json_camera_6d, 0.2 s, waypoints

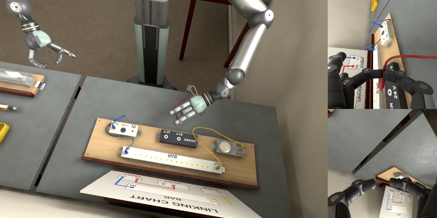R -504 -195 805, 19 82 54, 81 -44 39, 22, tips 0 -21 129, 23 103 129, 0 19 131, -23 103 129. L 54 33 824, -87 48 14, 14 -3 99, 0, tips 0 10 129, 23 -77 145, 0 -6 132, -23 -78 145. Base. Camera 1722, 6 -45 -89
{"right": {"position": [-0.504, -0.195, 0.805], "rotation": [-0.559, -0.363, 0.746, 0.808, -0.440, 0.391], "gripper": 0.022, "thumb": [0.000, -0.021, 0.129], "index": [0.023, 0.103, 0.129], "middle": [0.000, 0.019, 0.131], "ring": [-0.023, 0.103, 0.129]}, "left": {"position": [0.054, 0.033, 0.824], "rotation": [-0.480, -0.876, 0.043, 0.142, -0.030, 0.989], "gripper": 0.000, "thumb": [0.000, 0.010, 0.129], "index": [0.023, -0.077, 0.145], "middle": [0.000, -0.006, 0.132], "ring": [-0.023, -0.078, 0.145]}, "base": [0.000, 0.000, 0.000]}

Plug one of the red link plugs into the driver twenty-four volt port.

{"right": {"position": [-0.504, -0.196, 0.805], "rotation": [-0.565, -0.359, 0.743, 0.802, -0.452, 0.391], "gripper": 0.023, "thumb": [0.000, -0.022, 0.129], "index": [0.023, 0.103, 0.129], "middle": [0.000, 0.019, 0.131], "ring": [-0.023, 0.102, 0.129]}, "left": {"position": [0.049, 0.022, 0.835], "rotation": [-0.369, -0.860, 0.352, 0.368, 0.213, 0.905], "gripper": 0.000, "thumb": [0.000, -0.011, 0.112], "index": [0.023, -0.076, 0.146], "middle": [0.000, 0.027, 0.099], "ring": [-0.023, -0.078, 0.145]}, "base": [0.000, 0.000, 0.000]}
